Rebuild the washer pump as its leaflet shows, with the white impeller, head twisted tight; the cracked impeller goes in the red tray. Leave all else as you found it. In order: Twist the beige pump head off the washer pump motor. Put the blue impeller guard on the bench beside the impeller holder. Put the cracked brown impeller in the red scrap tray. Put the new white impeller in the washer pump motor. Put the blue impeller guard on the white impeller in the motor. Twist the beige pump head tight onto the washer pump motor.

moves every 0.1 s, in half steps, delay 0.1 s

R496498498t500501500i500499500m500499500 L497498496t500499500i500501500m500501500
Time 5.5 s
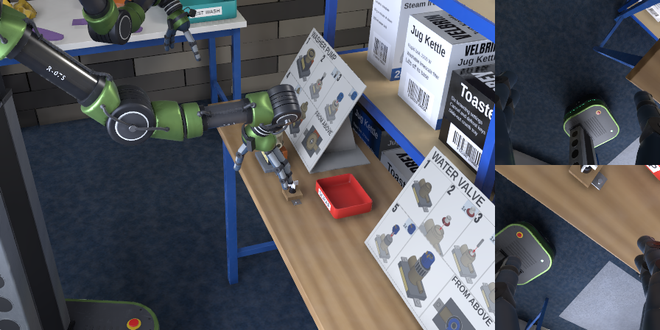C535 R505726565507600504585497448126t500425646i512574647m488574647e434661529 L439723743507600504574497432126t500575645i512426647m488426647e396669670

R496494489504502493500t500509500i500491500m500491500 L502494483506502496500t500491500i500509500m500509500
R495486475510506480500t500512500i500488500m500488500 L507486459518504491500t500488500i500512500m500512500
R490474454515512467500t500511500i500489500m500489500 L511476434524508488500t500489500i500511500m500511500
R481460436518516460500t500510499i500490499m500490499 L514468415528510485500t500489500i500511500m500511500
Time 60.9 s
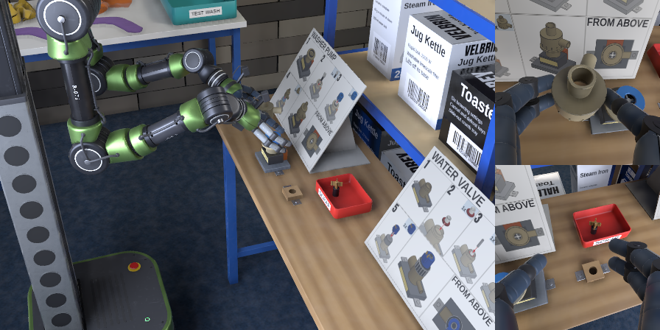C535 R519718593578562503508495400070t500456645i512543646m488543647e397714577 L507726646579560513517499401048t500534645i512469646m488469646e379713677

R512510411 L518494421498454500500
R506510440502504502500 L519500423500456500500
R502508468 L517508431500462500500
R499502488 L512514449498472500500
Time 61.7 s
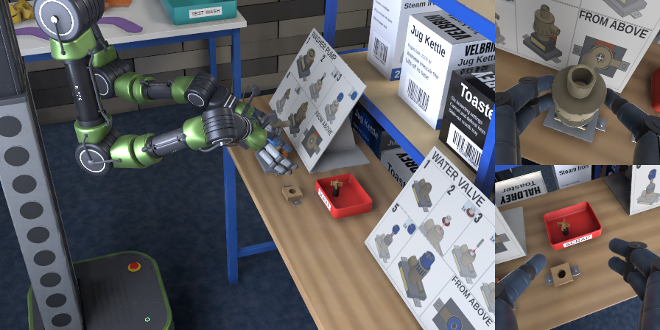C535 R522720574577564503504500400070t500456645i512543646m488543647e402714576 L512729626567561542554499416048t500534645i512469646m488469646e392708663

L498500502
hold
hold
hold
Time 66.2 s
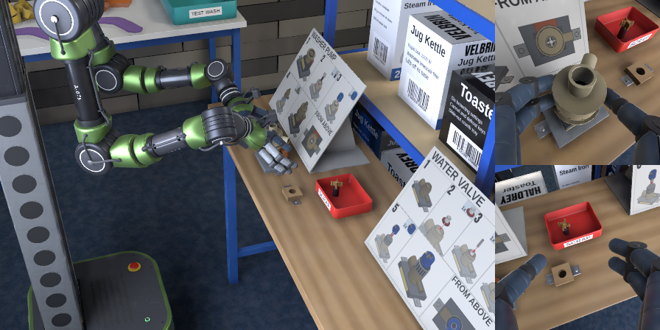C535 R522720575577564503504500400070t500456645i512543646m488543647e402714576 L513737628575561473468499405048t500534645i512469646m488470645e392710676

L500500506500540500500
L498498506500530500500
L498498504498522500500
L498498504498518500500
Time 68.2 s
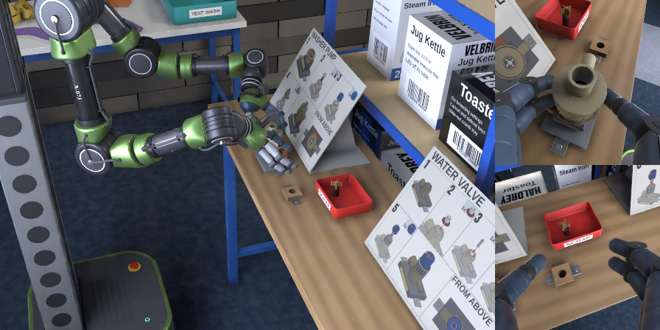C535 R522720575577564503504500400070t500456645i512543646m488543647e402714576 L513737629545560434418499443048t500534645i512469646m488469645e416698679

L498498502500514500500
L498498502500514500500
L498498502500514500500
L498498502500516500500
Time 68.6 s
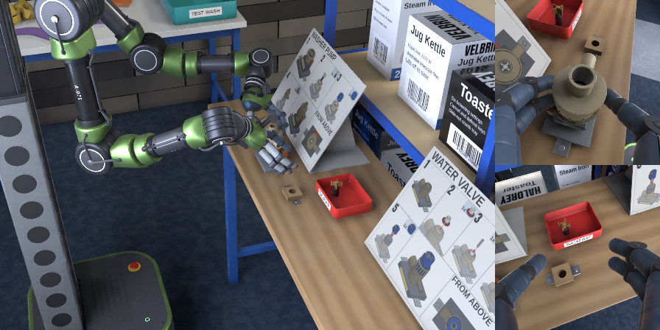C535 R522720575577564503504500400070t500456645i512543646m488543647e402714576 L514737629540561431414499449048t500534645i512469646m488469645e420695679

L498500502500520500500
L498498502498522500500
L496498502500498500500m500523495
L496498500
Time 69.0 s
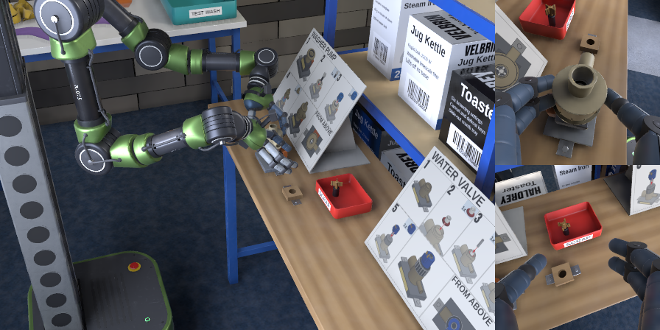C535 R522720575577564503504500400070t500456645i512543646m488543647e402714576 L514737629534561428410499456048t500534645i512469645m488470645e425692679

hold
hold
hold
L498498500500498500500t500475493i500518496m500517497
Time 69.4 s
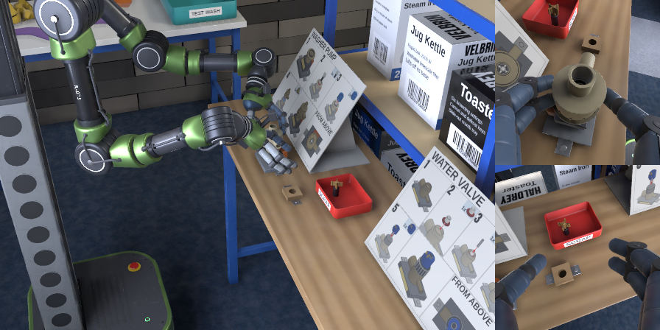C535 R522720575577564503504500400070t500456645i512543646m488543647e402714576 L514737629537561430412499452048t500534645i512469645m488469646e422694679

L496496502500494500500t500493498i500505499m500505499
L491490509t500501500i500499500m500499500
L487482519t500502500i500498500m500498500
L480468533498496500500t500503500i500497500m500497500
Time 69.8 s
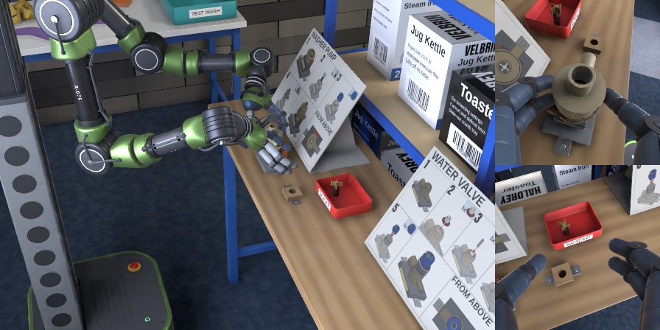C535 R522720575577564503504500400070t500456645i512543646m488543647e402714576 L513737629539561431413499450051t500535645i512467646m488468646e421695679

L473454542498490500500t500504500i500496500m500495500
L468438550500478500500t500510500i500490500m500489500
L466422550500468500500t500508500
L464414550500460498500
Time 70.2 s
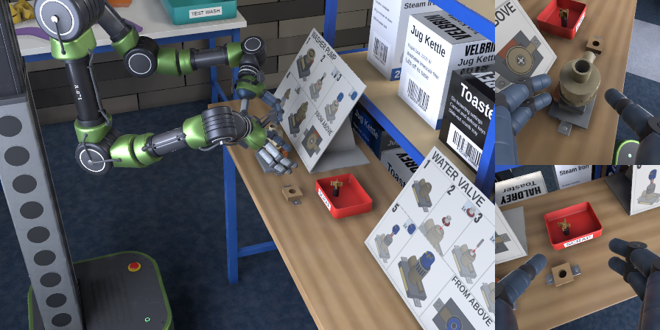C535 R522720575577564503504500400070t500456645i512543646m488543647e402714576 L509729636544561434418499443064t500542645i512460646m488461646e414699682

L465414546498460498500
L469424540498466500500i500499501m500498501
L478438533498474500500i500499501
L487462519
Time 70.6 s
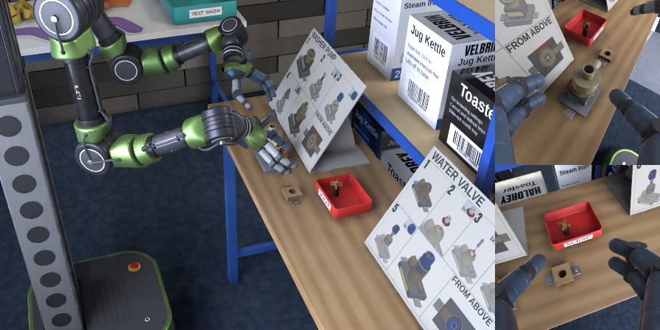C535 R522720575577564503504500400070t500456645i512543646m488543647e402714576 L504715644558561446432499427072t500545645i512456646m488456646e402706683

L491480509
hold
hold
hold
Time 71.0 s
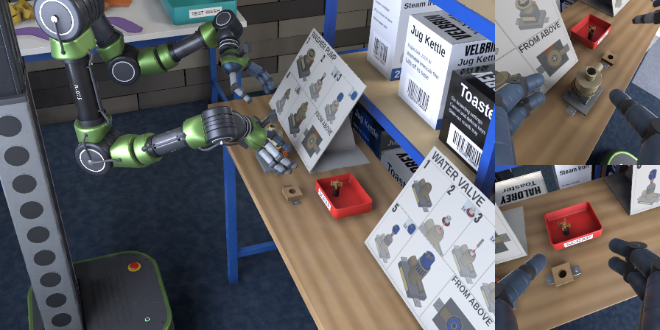C535 R522720575577564503504500400070t500456645i512543646m488543647e402714576 L503712646560561448435499424073t500545645i512455647m488455647e400707684

hold
hold
L498500500
hold
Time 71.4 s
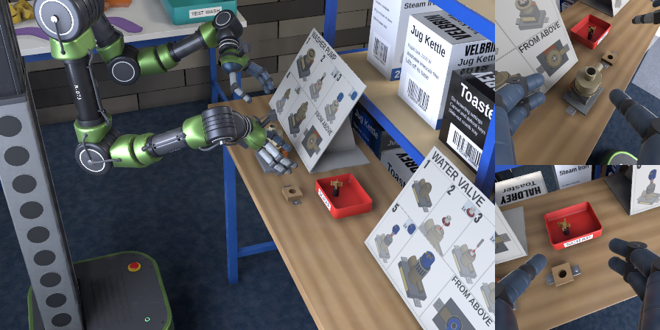C535 R522720575577564503504500400070t500456645i512543646m488543647e402714576 L503712646560561448435499424073t500545645i512455647m488455647e400707684

hold
L498500500
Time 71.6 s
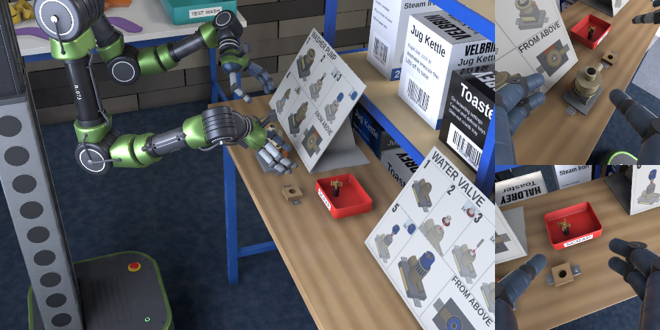C535 R522720575577564503504500400070t500456645i512543646m488543647e402714576 L503712646560561448435499424073t500545645i512455647m488455647e400707684

hold
hold
L498498500
done
